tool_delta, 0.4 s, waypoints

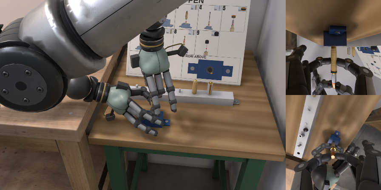R 12 469 619, 1 100 1, 36 1 -93, 6, tips 0 -14 129, 23 81 144, 0 10 130, -23 79 145. L 17 524 619, 93 37 0, 3 -9 100, 7, tips 0 14 129, 23 -77 145, 0 -11 130, -23 -77 145. Base. Camera 1405, -2 61 79, 100 4 0

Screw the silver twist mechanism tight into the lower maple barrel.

R500500500500500524494t500506497i500496501m500491495r500500500 L500501500500500500493t500484491i500500500m500529473r500500500 B500500500
